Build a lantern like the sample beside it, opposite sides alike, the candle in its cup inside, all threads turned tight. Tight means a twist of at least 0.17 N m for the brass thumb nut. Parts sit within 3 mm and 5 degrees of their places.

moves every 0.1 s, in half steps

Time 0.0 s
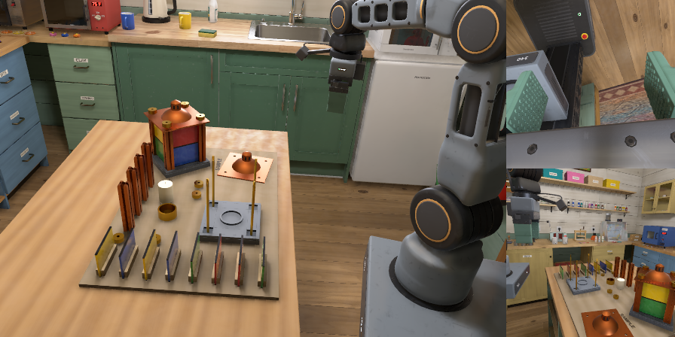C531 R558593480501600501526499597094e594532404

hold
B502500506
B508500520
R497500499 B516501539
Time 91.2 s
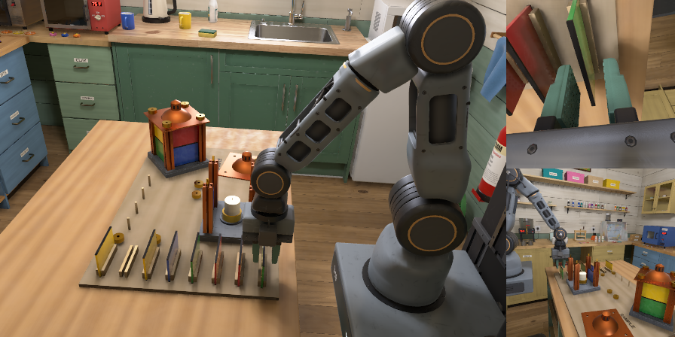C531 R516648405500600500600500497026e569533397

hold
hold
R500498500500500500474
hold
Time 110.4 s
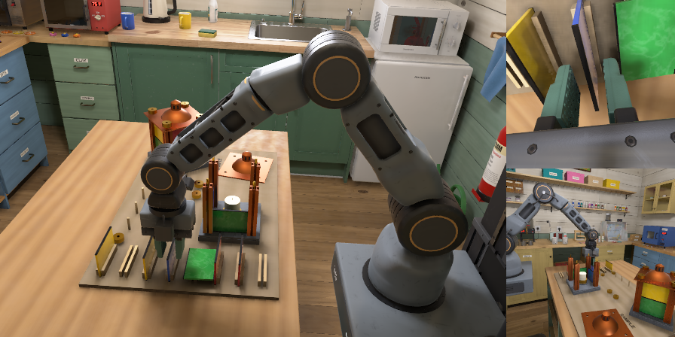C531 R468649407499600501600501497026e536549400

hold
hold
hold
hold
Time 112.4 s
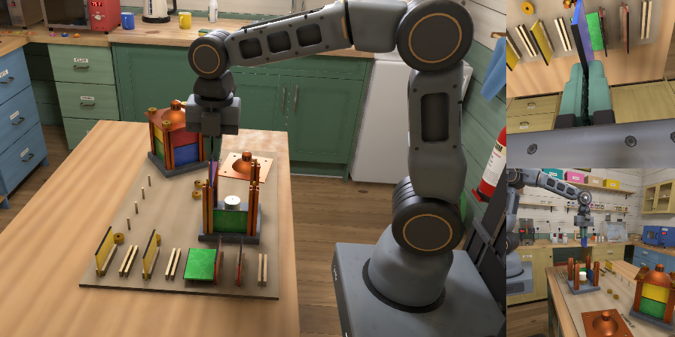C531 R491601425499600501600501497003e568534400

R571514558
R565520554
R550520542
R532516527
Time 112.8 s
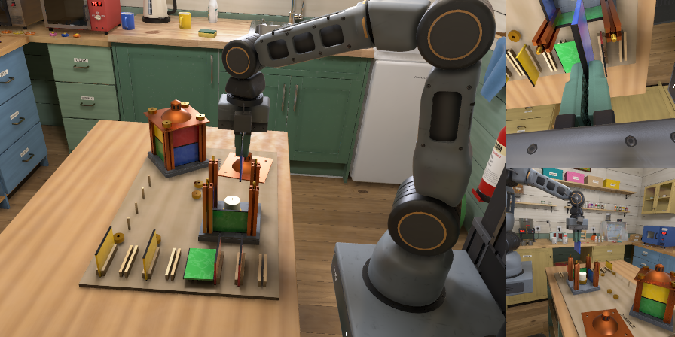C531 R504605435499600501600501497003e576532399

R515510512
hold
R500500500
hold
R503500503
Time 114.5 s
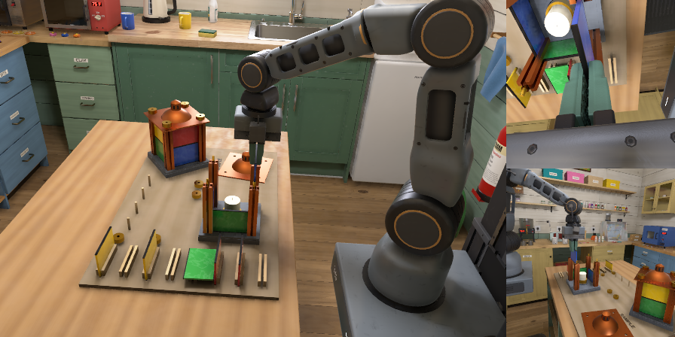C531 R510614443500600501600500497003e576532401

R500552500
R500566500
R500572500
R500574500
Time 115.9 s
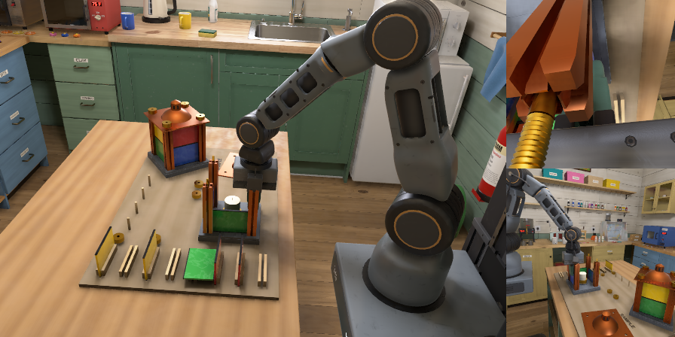C531 R510644443500600501600500497003e562537410

hold
hold
hold
hold
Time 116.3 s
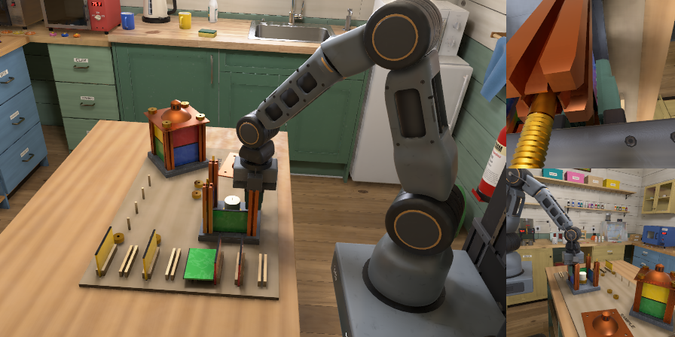C531 R510644443500600501600500497014e562537410

hold
hold
hold
R500474500
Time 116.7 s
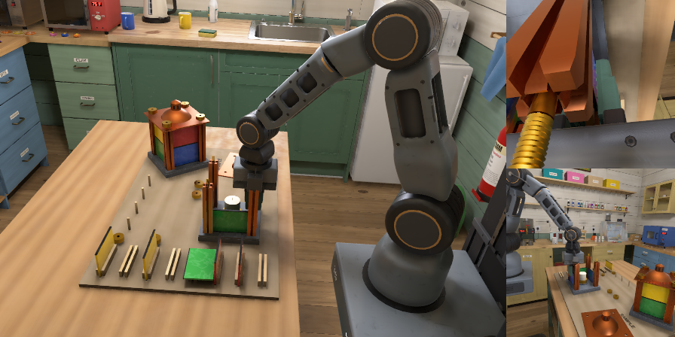C531 R510643443500600501600500497014e562537410

R500448500
R500428500
R498420501
R497416499
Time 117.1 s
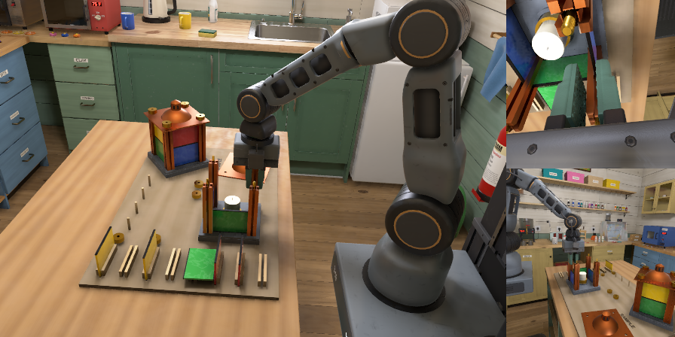C531 R510627443500600501600501497014e570534405

R495418491500500500512
R483434463
R472454436
R463478417
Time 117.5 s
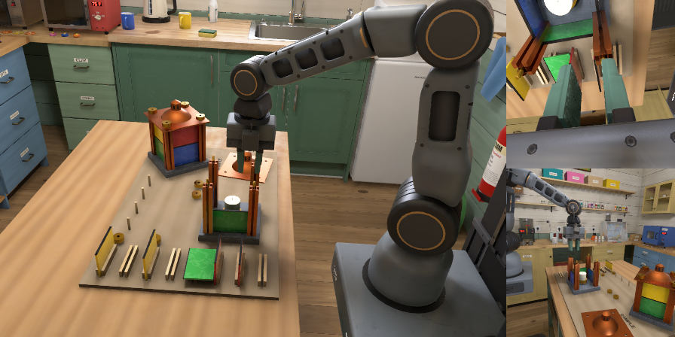C531 R506614433499600502600501497026e576532399

R460502414
R465536423
R471566434
R474584443
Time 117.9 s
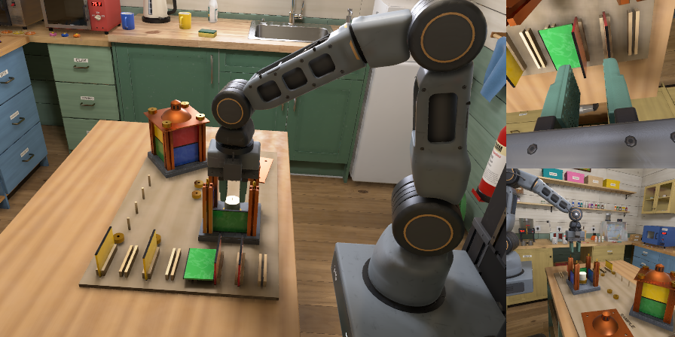C531 R498623417500600502600500497026e572533398

R476588449
R479586452
R483580457
R487558468
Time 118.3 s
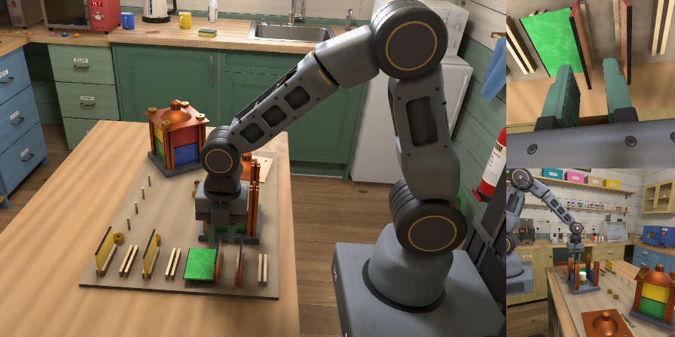C531 R494641407500600501600500497026e559536398

R492536482
R497518491
R499506498
hold
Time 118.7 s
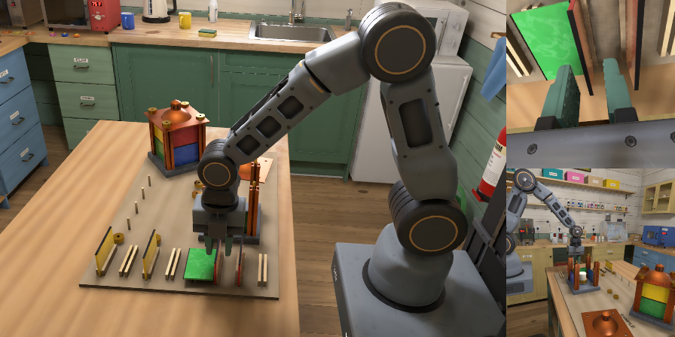C531 R493644405499600501600501497026e555538398

hold
R496514501499502498500
R492528503
R493532504
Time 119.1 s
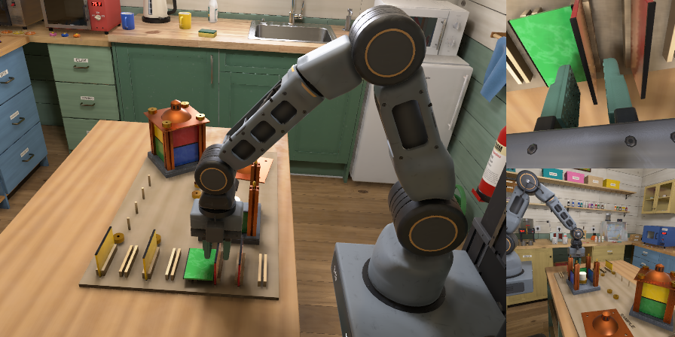C531 R492648406500600501600500497026e552539399

R499526503
R502514499
hold
R500500500
R500500500498500501474
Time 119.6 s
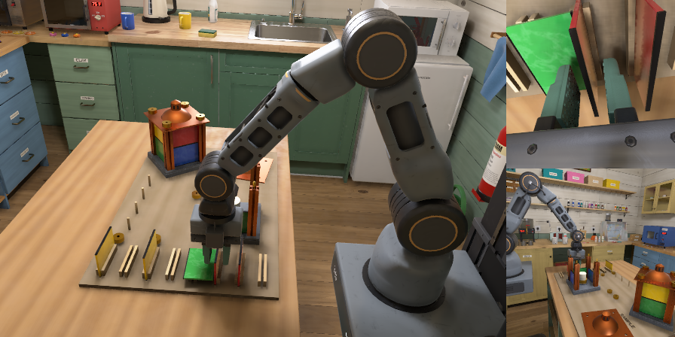C531 R492651406500600501600500497026e550540399

hold
hold
hold
hold
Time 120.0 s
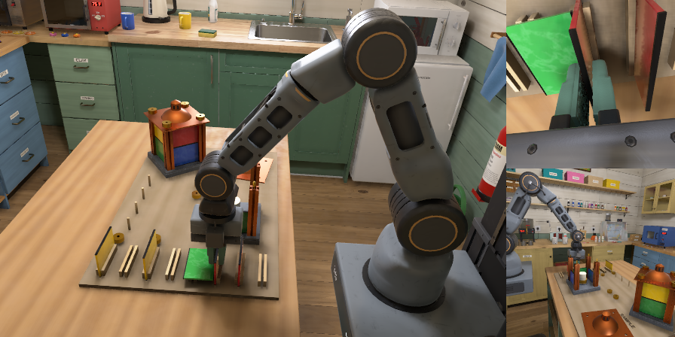C531 R492651406500600500600500497004e550540399

hold
hold
hold
R500476500
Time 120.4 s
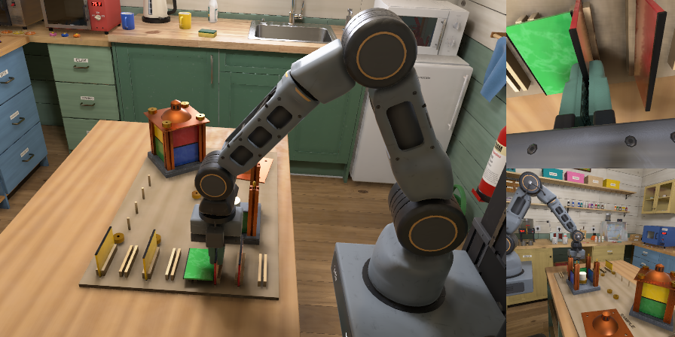C531 R492650406500600500600500497003e550540399

R500450500
R499432503
R498424505
R496414512
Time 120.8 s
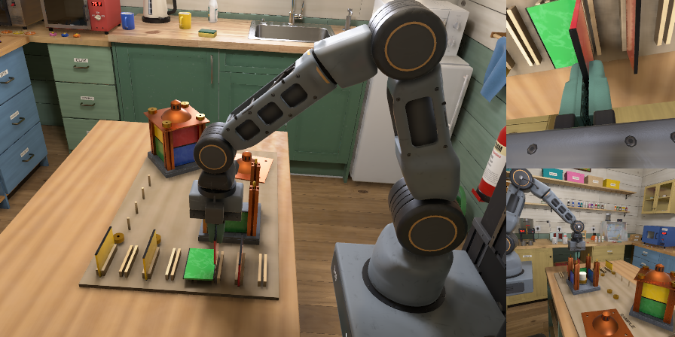C531 R492635407500600500600500496003e559536398

R496408520
R493404523
R494404525
R493406534
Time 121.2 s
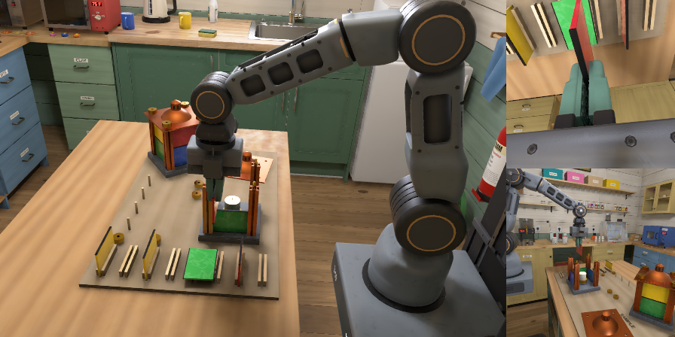C531 R491613412500600500600500496003e568534398

R490418544
R485444567
R483476586
R481504593
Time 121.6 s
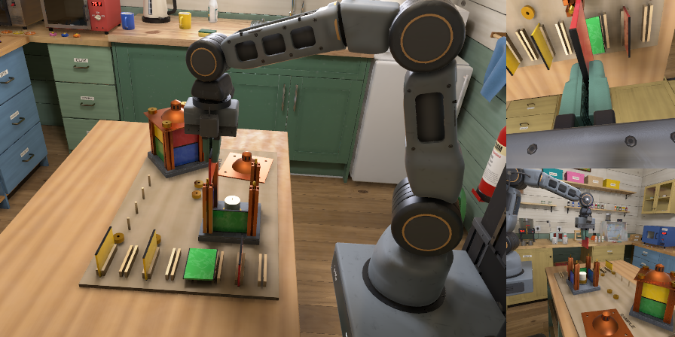C531 R488603428500600500600500496003e566534401

R481520585
R486524564
R492520543
R496512520
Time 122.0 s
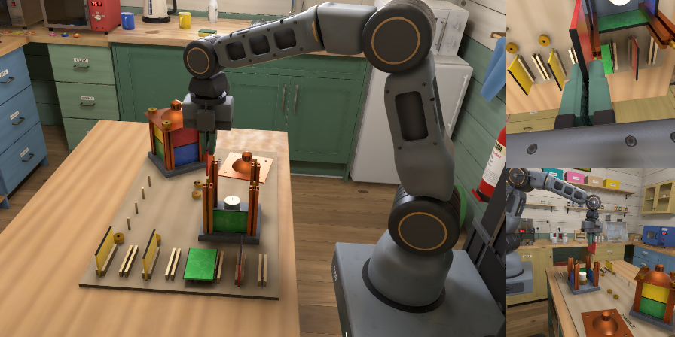C531 R485607440500600500600500496003e560537406

hold
R500500500
hold
R501500502
R501506515
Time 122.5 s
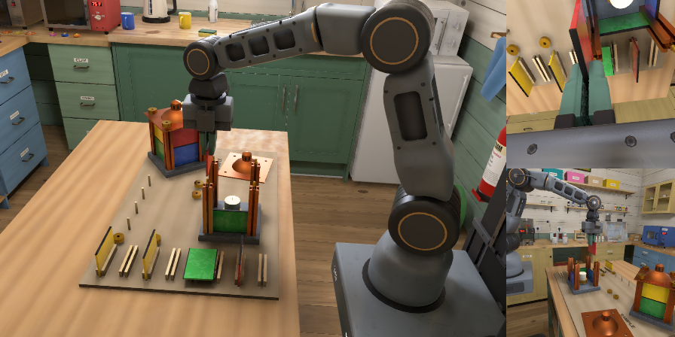C531 R485608441500600500600500496003e559537407

R500514525500498500500
R500524519
R500528506
R500524500
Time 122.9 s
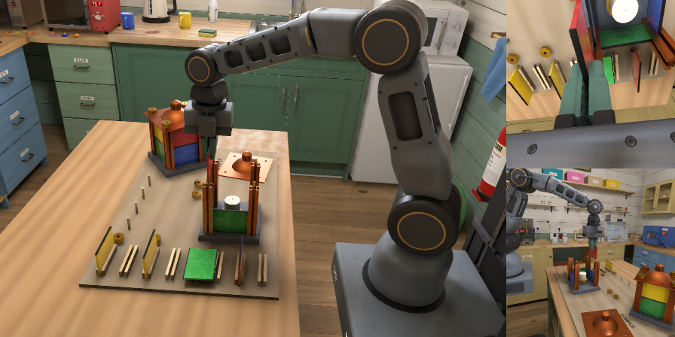C531 R485613444500600500600500497003e557538409

R500516500
R502512499
R502510499
R500506500
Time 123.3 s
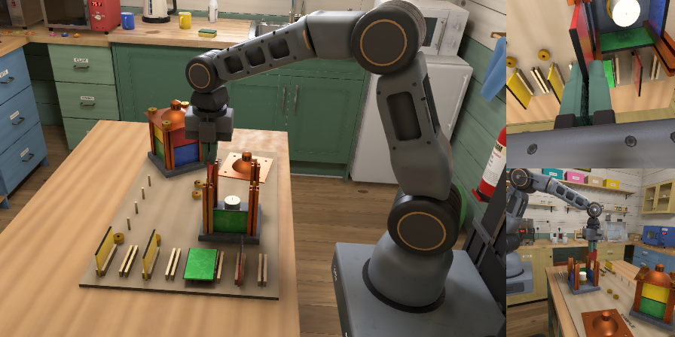C531 R485616444500600500600500497003e557538409

hold
hold
hold
R500518500
R500538500
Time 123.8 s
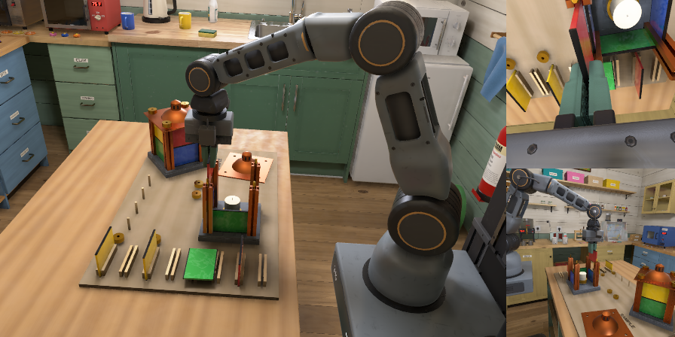C531 R485619444500600500600500497003e556539409

R500548500
R500548500
R502540499
R500526500
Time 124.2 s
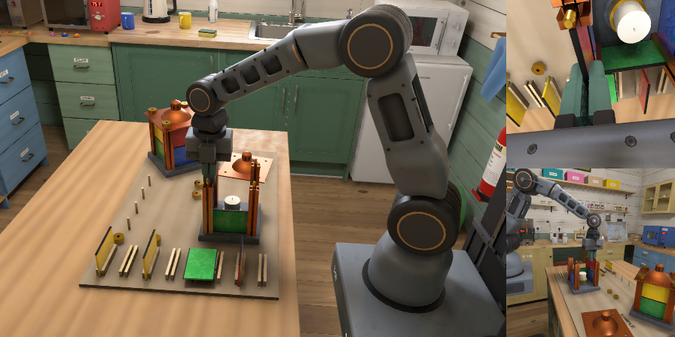C531 R485628444500600500600500497003e553540411

R500516500
R500512500
R500506500
R500502500
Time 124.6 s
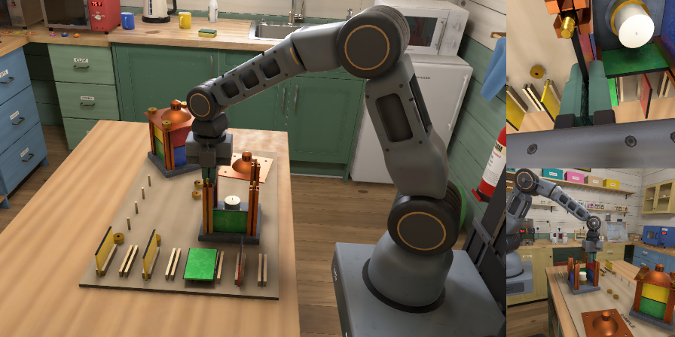C531 R485630444500600500600500497003e552541411

hold
hold
R500502500500500500511
hold
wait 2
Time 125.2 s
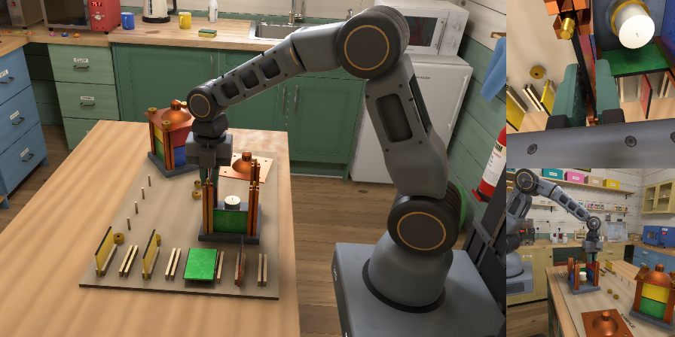C531 R485630444500600500600500497014e552541411

hold
hold
hold
hold
R500474500
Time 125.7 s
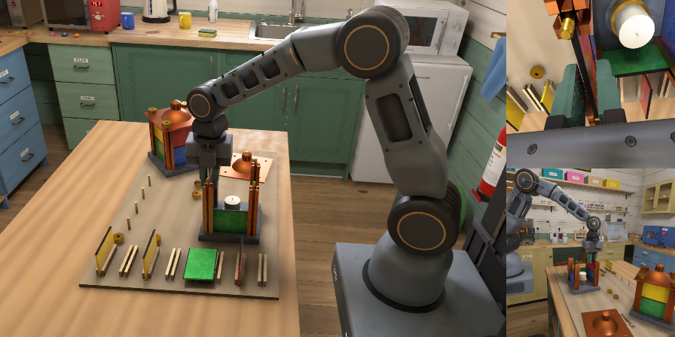C531 R485630444500600500600500497014e552541411

R499450498500498500540
R501442489496494501540
R500448477490484501540
R501474453480464496540
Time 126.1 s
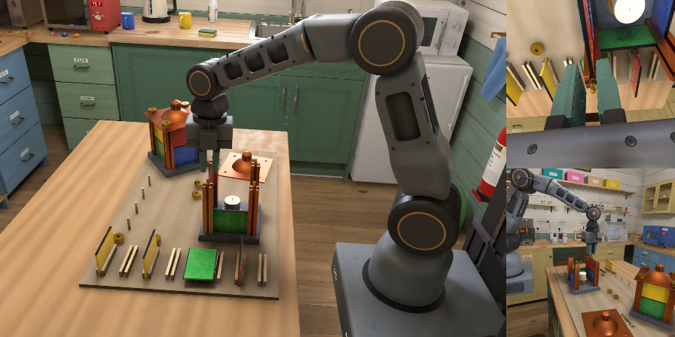C531 R485618440500600495600500507014e556538409

R503504429470448493540
R504520418467440490540
R506520418466438488540
R506514418467440484540
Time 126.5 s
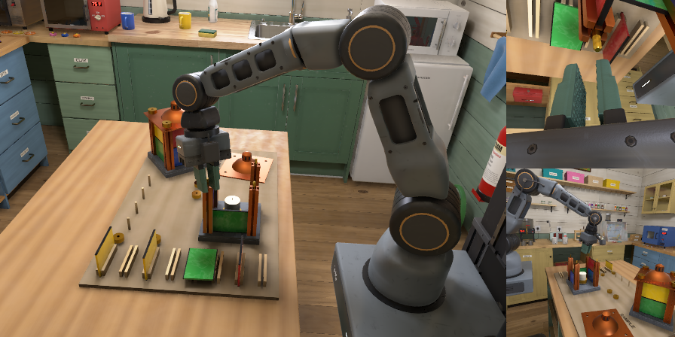C531 R486622423516595474586499550019e552540408

R508512419470438481540
R509522434473438476540
R511536452474438473540
R509556471478438472540
